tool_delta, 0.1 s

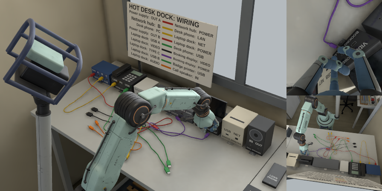R 219 1134 1290, 20 94 29, 50 -35 79, 28, tips 0 28 102, 17 9 146, -16 10 146. Base. Camera 1179, -4 58 81, 100 7 0

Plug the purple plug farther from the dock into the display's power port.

R500499500500500500500i500500500m500500500 B500500500
